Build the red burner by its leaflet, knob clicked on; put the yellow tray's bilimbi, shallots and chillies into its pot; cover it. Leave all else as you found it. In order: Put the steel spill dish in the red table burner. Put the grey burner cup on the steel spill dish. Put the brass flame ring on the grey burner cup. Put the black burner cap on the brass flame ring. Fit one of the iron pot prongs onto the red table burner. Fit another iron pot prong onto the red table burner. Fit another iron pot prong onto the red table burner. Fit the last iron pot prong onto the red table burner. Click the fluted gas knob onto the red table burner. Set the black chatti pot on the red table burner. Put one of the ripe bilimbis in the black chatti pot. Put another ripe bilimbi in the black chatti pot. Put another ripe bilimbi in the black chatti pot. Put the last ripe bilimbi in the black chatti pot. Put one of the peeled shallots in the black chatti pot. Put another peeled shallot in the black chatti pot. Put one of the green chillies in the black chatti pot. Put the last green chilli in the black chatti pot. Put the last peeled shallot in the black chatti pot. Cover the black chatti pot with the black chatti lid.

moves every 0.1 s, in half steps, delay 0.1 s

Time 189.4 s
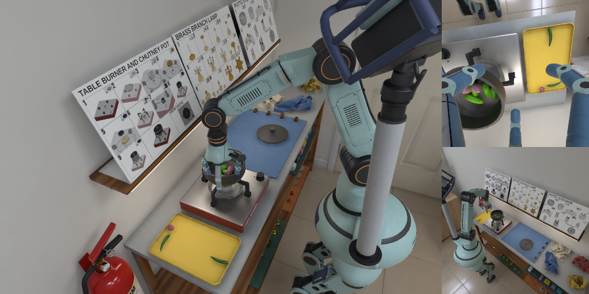C538 R488676428503600492410499457100t500443646i551529647m449529647e565577432

R492502462494484501500t500506500m504498500
R494506460494486501500t500506500i495498500m504497500
R494512462496486501500t500506500i491495500m509495500
R492522462496486501500t500506500i495497500m504497500
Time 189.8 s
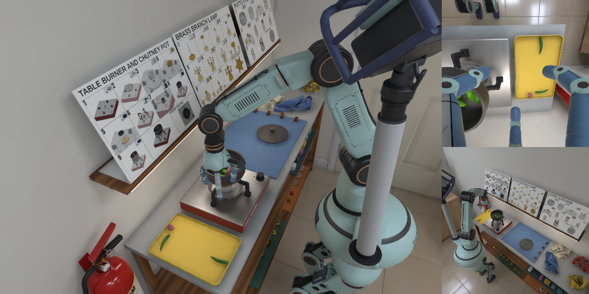C538 R487677419504599489415497447088t500450646i546526646m455526647e563577430

R492534460496486501500t500508496i492495497m508495497
R492556458496484501500t500505499i496497499m504497498
R491578453494482501500t500506494i493496494m509495491
R490590451494482501500t500505494i495497494m505497494
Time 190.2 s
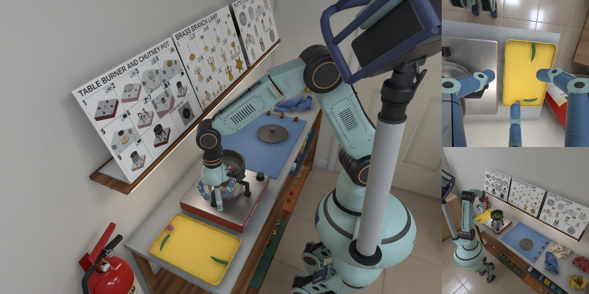C538 R485686410505599487422495437070t500458644i538521645m463521645e558580428

R490592449493482503500t500506493i491495488m508495489
R490592449495480503500t500509492i496498494m504498494
R490592449495480503500t500509494i492496494m508496495
R491586453493482503500t500507496i496498498m504498498
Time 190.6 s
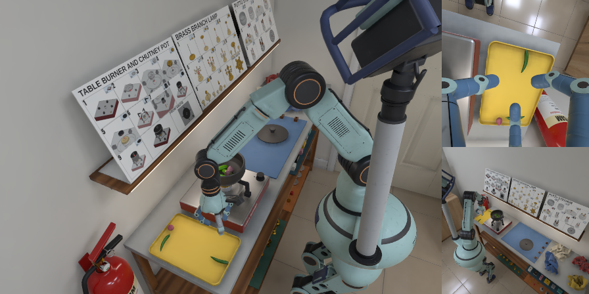C538 R483707399506599484433492427050t500468635i529517635m472516634e545588423

R492580458493484503500t500504499i492495498
R495560466495488503500t500504500m505497500
R496536479497494504500t500504500
R498516491t500494502i498499499m503498499
